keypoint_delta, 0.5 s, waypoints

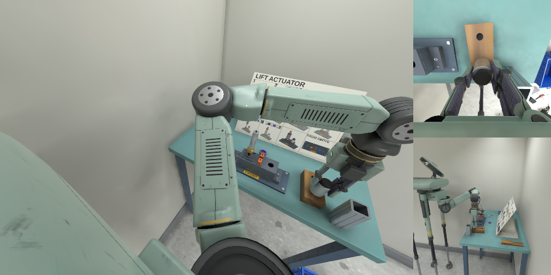R 364 399 214, 0 100 0, 85 0 -53, 36. Base. Camera 486, 0 68 73, 100 0 0

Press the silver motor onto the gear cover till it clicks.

R470413521531499481470499519 B500500500
